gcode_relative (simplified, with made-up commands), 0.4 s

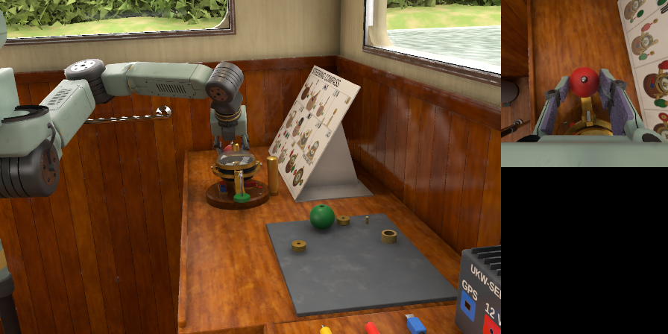R 681 258 906, 15 57 -81, 96 -26 0, 49. Base. Camera 437 -937 1266, 22 92 -32, 97 -25 -4

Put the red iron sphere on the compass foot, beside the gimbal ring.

G91 G1 X-0.1 Y-0.5 Z-1.1 A0.0 B0.0 C0.0 S61.3
